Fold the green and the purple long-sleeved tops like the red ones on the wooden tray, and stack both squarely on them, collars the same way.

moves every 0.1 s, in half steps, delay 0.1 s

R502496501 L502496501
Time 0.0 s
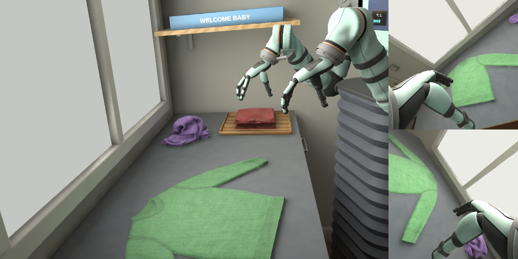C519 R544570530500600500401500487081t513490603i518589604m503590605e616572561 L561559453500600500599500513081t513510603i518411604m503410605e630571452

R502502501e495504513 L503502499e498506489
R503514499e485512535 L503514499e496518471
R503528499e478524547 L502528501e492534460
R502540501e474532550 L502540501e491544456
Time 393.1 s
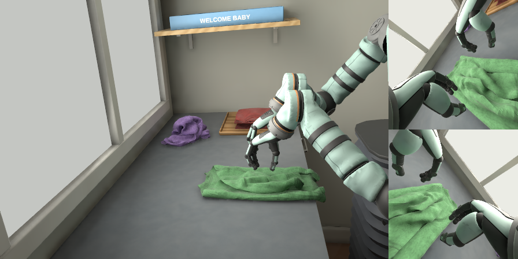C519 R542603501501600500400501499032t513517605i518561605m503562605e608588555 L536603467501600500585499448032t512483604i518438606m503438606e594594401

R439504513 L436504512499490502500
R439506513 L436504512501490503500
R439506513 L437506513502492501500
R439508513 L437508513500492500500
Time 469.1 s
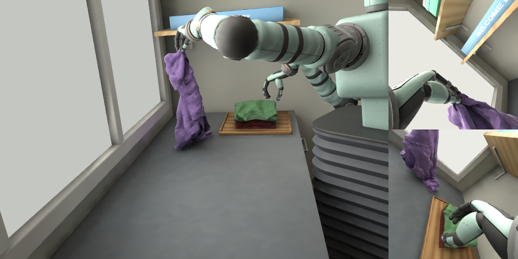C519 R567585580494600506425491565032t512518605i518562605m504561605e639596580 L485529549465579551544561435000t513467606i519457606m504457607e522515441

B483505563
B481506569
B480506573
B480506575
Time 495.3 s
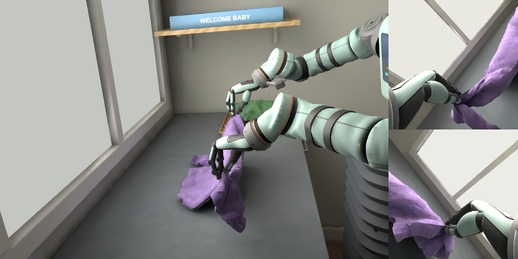C519 R527579513472596500404472501000t513533605i519543606m505543605e594560578 L510587426474596510590528466000t512467606i519457606m504457607e581546350

R567536487500500489500 L564530488495500490500
R569538488500500489500 L564532488497500490500
R568540490500500489500e523524502 L563534487497500490500
R559544492500500489500e521520502 L553538490495500490500
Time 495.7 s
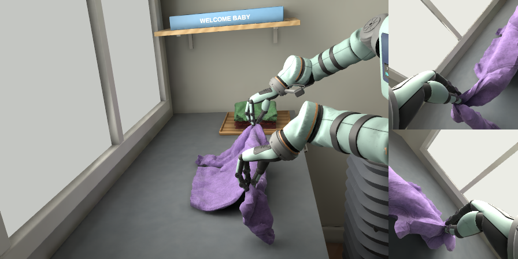C519 R542587510479598500402479501000t513533605i519543606m505543605e599566578 L525594424481598507591520465000t512467606i519457606m504457607e587545346

R540548496500500489500 L534544494495500490500
R518554498499500487500 L506556500496500488500
R499558502499500487500 L481564506496500488500
R490552503501500487500 L467558509495500490500
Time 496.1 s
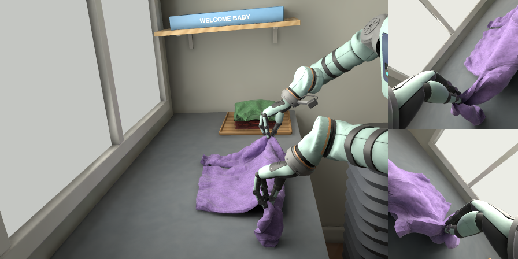C519 R551598509488599500401488501000t513533605i519543606m505543605e603571579 L532605422489599504593512465000t512467606i519457606m504457607e590550346

R490544505500500489500 L462548509495500490500
R490534505499500491500 L460536508497500492500
R490524505500500494500 L462524509498500495500
R492516505500500496500 L467516509498500495500
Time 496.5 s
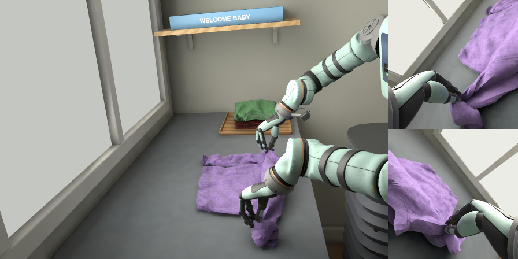C519 R548609509496600500400496502000t513533605i519543606m505543605e604573578 L524617424497600501593503464000t512467606i519457606m504457607e584558352

R492510505500500496500 L472510506
R495506502 L481506504498500499500
R497502501 L490502503498500499500
L497498501
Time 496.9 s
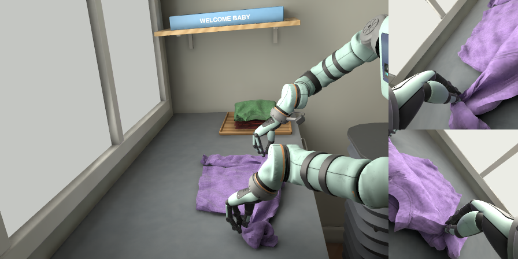C519 R546613510500600500400500502000t513533605i519543606m505543605e604573577 L517621425500600500593500464000t512467606i519457606m504457607e580560356

hold
hold
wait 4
L500498500
hold
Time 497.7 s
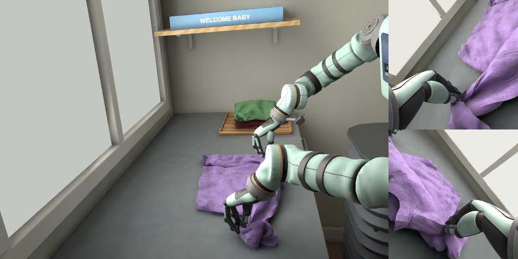C519 R546613510500600500400500502000t513533605i519543606m505543605e604573577 L516621425500600500593500464000t512467606i519457606m504457607e579560356

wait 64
Lt504470487i497518491m500510494
Lt502484494i498507497m500502497
Lt501503498i499490500m500489499
Lt501514499i500484501m501484500
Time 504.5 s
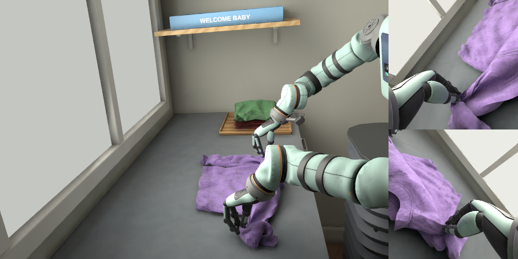C519 R546613510500600500400500502000t513533605i519543606m505543605e604573577 L516621425500600500593500464000t512466606i518457606m503457606e579560356

Lt501516498i500484499m500485499
Lm500492499
Lt500505500i500497499m500498500
hold
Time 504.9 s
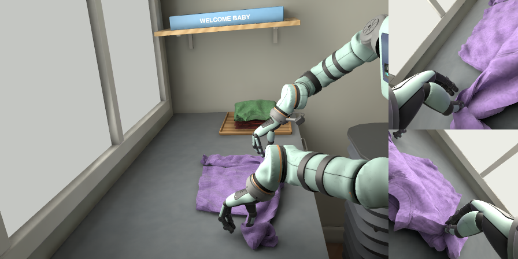C519 R546613510500600500400500502000t513533605i519543606m505543605e604573577 L516621425500600500593500464025t513479604i518441605m504441605e579560356

hold
hold
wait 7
L502488501t500504500i500497500m500496500
L502478501i500496500
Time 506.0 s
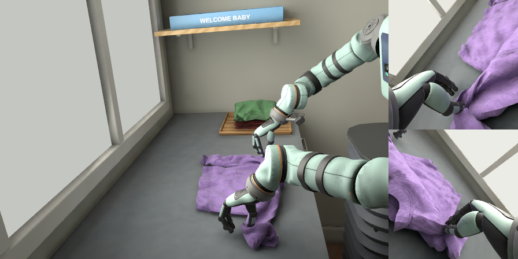C519 R546613510500600500400500502000t513533605i519543606m505543605e604573577 L516621425500600500593500464026t513480605i518441605m504441606e579560356

L503464503
L505452504
L507454505
L513462511502502501500
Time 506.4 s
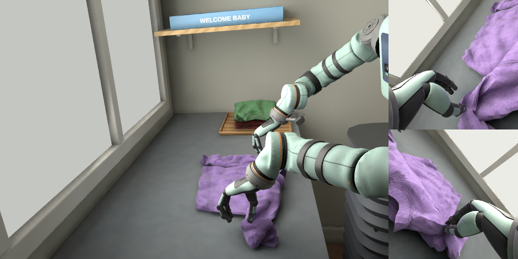C519 R546613510500600500400500502000t513533605i519543606m505543605e604573577 L517613425500600500593500464034t513484605i518437605m504437606e578557355

L526466521503502503500
L539470528502502505500e498492499
L549474534502502507500e500502500
L554480538503504508500
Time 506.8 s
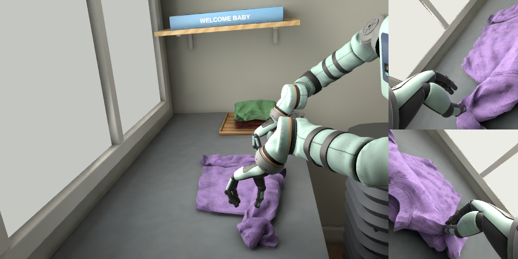C519 R546613510500600500400500502000t513533605i519543606m505543605e604573577 L523606430497600501593504463034t513484605i518437605m504437606e578554354

L552486539503504508500
L550492536503504508500
L547500533503504508500
L545504534503504508500
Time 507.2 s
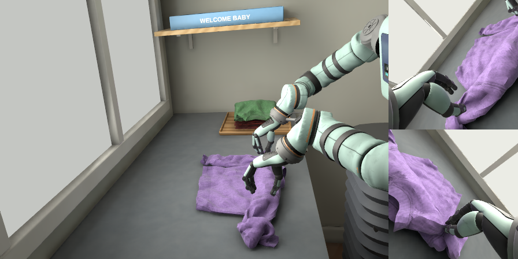C519 R546613510500600500400500502000t513533605i519543606m505543605e604573577 L534604438490599504591510461034t513484605i518437605m504437606e579558355

L544508532503504508500
L539508528503502508500
L530508522502502505500
L520506514501502503500
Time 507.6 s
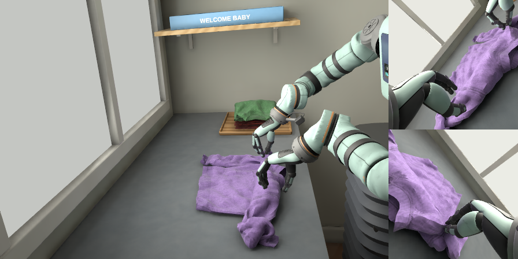C519 R546613510500600500400500502000t513533605i519543606m505543605e604573577 L542606445485599507590516459034t513484605i518437605m504437606e582567358

hold
L504498501
hold
hold
L502502507502498505500t500502500i500498500m500498500
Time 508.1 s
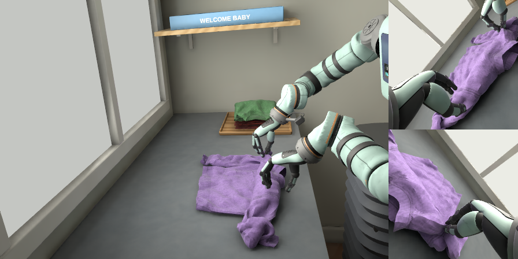C519 R546613510500600500400500502000t513533605i519543606m505543605e604573577 L544607446484599507589517458034t513484605i518437605m504437606e583570359

L502508511505498510500
L502514518506496513500
L503518520508494518500
L505522521508494518500
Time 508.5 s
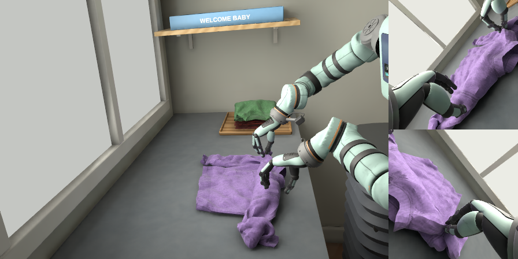C519 R546613510500600500400500502000t513533605i519543606m505543605e604573577 L543610449476597510589526462037t513485605i518435605m504436606e585574361

L502522518507494515500e519528518
L499524515506494513500e513522516
L500526511504496512500
L499528508503496510500
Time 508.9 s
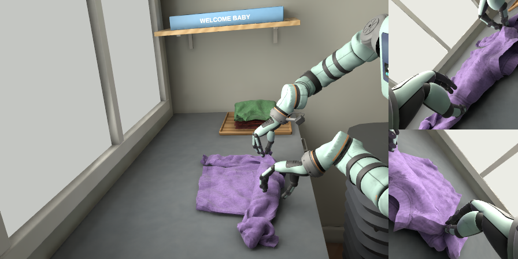C519 R546613510500600500400500502000t513533605i519543606m505543605e604573577 L543616453465593514587537467038t513486605i518435605m504435606e590581365

L497526507502496507500
L497522503502496505500
L499514502
L500506500500498500500
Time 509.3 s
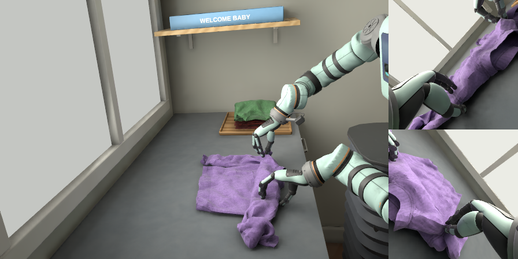C519 R546613510500600500400500502000t513533605i519543606m505543605e604573577 L542621454460591514586542470037t513485605i518435605m504435606e593585368

Lt500501500
Lt500502500
hold
Lt500503500
hold
Lt500499500i500503500m500504499
Lt500496500i500505500m500506499
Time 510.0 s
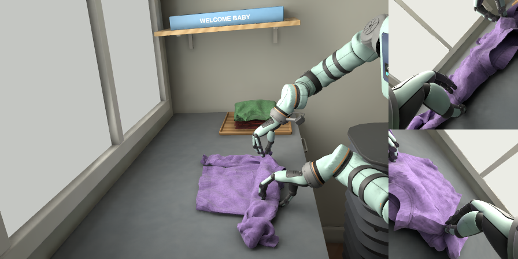C519 R546613510500600500400500502000t513533605i519543606m505543605e604573577 L542622454461591514586542471037t512485604i518435605m504436606e593586368

hold
Li500505500m500505500
Lt500497500i500505500m500504500
Li500505500m500504500
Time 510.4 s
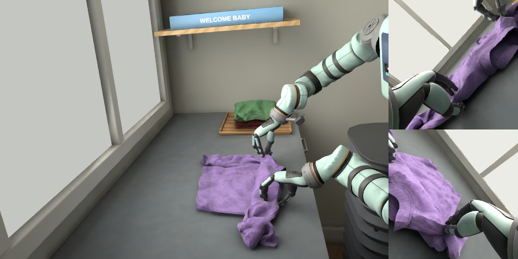C519 R546613510500600500400500502000t513533605i519543606m505543605e604573577 L542622454460591514586542471026t513481604i518441605m504442605e593586368

Lt500497500i500505500m500504500
Lt500497500i500505500m500504500
Li500505500m500504500
Lt500497500i500505500m500504500
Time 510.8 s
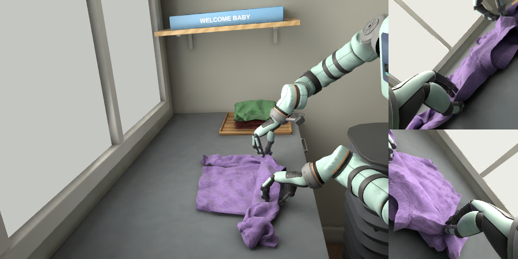C519 R546613510500600500400500502000t513533605i519543606m505543605e604573577 L542622454460591514586542471018t513478604i518447605m504447605e593586368

Lt500497500i500505500m500504500
Lt500497500i500505500m500504500
Lt500496500i500506500m500505500
Li500506500m500505500
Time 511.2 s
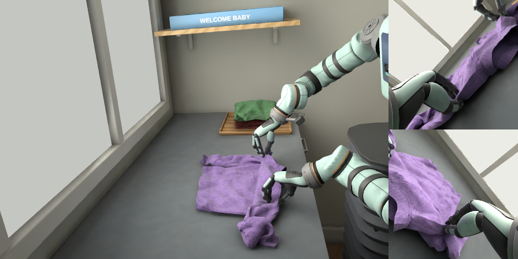C519 R546613510500600500400500502000t513533605i519543606m505543605e604573577 L542622454460591514586542471010t513475604i518452606m504451605e594586368

Lt500496500i500506499m500505500
Lt500496500i500507498m500505500
Lt500496500m500505500
Lt500495500m500505500
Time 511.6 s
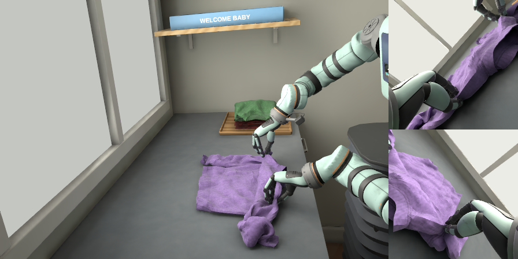C519 R546613510500600500400500502000t513533605i519543606m505543605e604573577 L542622454460591514586542471002t513472604i518458605m504457606e594586368

Lt500494500m500505500
Lt500497499i499501500m500502499
Lt501487496i498507497m500505497
Lt502478492i497514494m501509495
Lt503473488i497518491m501511494
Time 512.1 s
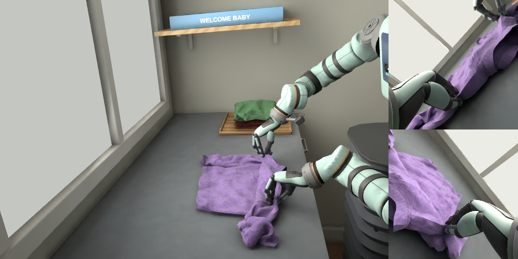C519 R546613510500600500400500502000t513533605i519543606m505543605e604573577 L542622454460591514586542471000t513471605i518458605m503459606e594586368

Lt503473488
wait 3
Lt503473488
Li497517491
hold
hold
Li497518491
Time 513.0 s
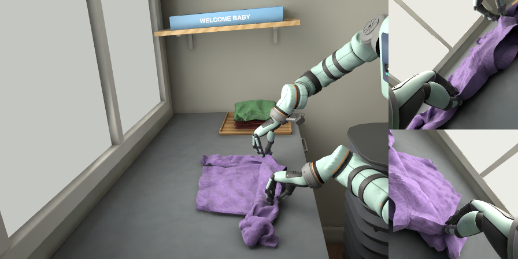C519 R546613510500600500400500502000t513533605i519543606m505543605e604573577 L542622454460591514586542471000t513470605i518459605m504460606e593586368

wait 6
R504496501 L501490498
R506492502500500504500 L501484498
R507490503500500506500 L501476498
R507488503501500509500 L499470497e489490496
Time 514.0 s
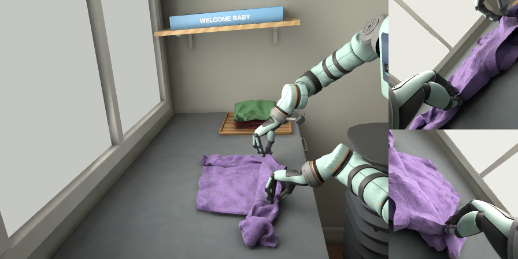C519 R546612510498600500400498502000t513533605i519543606m505543605e604573577 L542621454460591514586542471000t513470605i519459605m504461606e593586368

R507488503501500509500 L499470497e487488495
R507488503501500509500 L499470497
R509488505501500509500 L499470497
R509488504499500508500 L499470497
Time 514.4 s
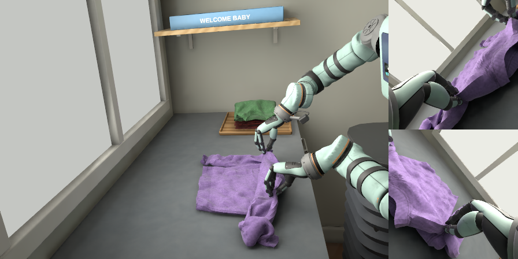C519 R547610511492600500400492502000t513533605i519543606m505543605e607574579 L541615454460591514586542471000t513470605i519459605m504461606e591584367

R507490503500500506500 L501474498
R506492502500500506500 L499480497
hold
hold
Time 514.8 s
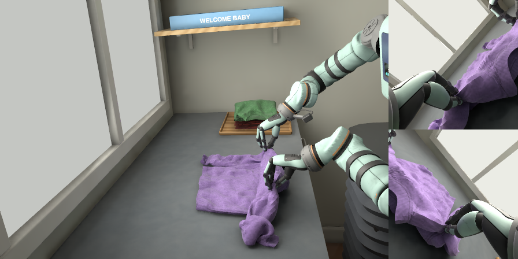C519 R548608512486599500401486502000t513533605i519543606m505543605e609574580 L540609453460591514586542471000t513470605i519459605m504461606e591583366

hold
hold
L503496499
hold
hold
L502498501
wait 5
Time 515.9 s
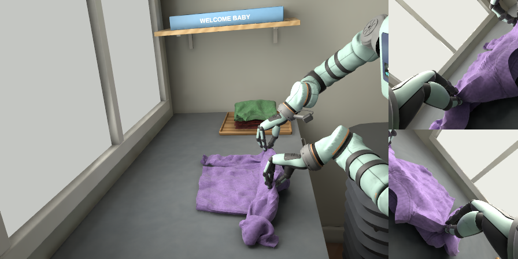C519 R548609512486599500401486502000t513533605i519543606m505543605e609574580 L540609453460591514586542471000t513470605i519459605m504461606e591583366

R502492501e491492501 L501490498
R501482498 L499482497499500497500
R500470496 L495468496498500495500
R498458495501498498500 L494456493498502493500e475480497
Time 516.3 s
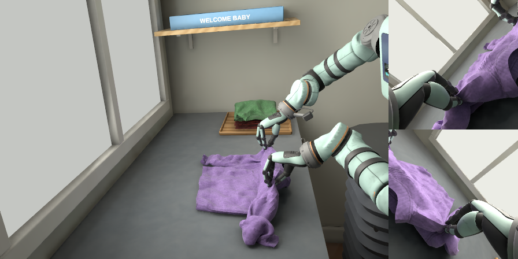C519 R548606512486599500401486502000t513533605i519543606m505543605e608573580 L540607453462591513587541470000t513470605i519459605m504461606e590583366

R498446493 L493446491497502490500e469472497
R497438490501500498500 L491436490495500490500e465472502
R497434490501500498500 L493432489495500490500e463472503
R499436491501498498500 L493432489496502488500
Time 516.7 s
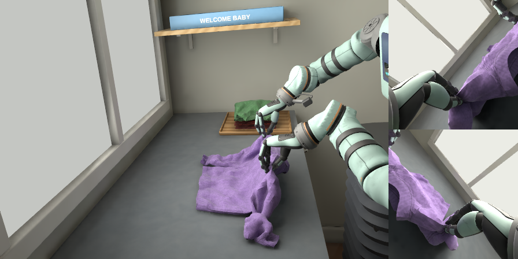C519 R547594510488599500401488501000t513533605i519543606m505543605e603569579 L538595451469594511589533469000t513470605i519459605m504461606e584577366

R500434489499498497500 L493432489494502487500e465476508
R498434489500500496500 L495432490494500487500e486520536
R499434487 L497434486494500487500e496546556
R501434485501498498500 L498436482494502487500e474512539
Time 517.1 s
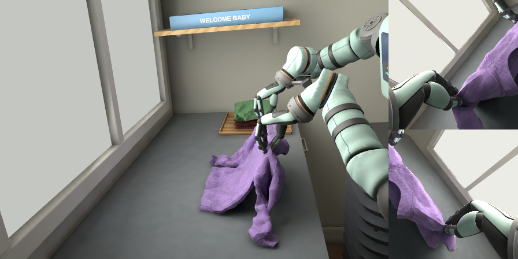C519 R547581507490599500401490500000t513533605i519543606m505543606e595562577 L537580448478597508591523467000t513470605i519459605m504461606e578575369

R502434484501498496500 L498436482495502485500e451462511
R500434483500498496500 L496434483493502485500e443428493
R502432484500498496500 L497432486492502486500e446414486
R504432489500500496500 L501432487494500487500
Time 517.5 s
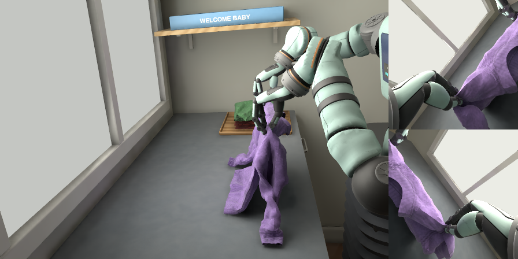C519 R547566504492600500400492498000t513533605i519543606m505543606e586551574 L536566444489599504593512465000t513470605i519459605m504461606e569570373

R507434494500500496500 L503434493496500488500
R508432497500500496500 L503432497497500490500
R510432497500500496500 L507432498498500493500e476422495
R511436498500500494500 L511436498498500493500e484430498
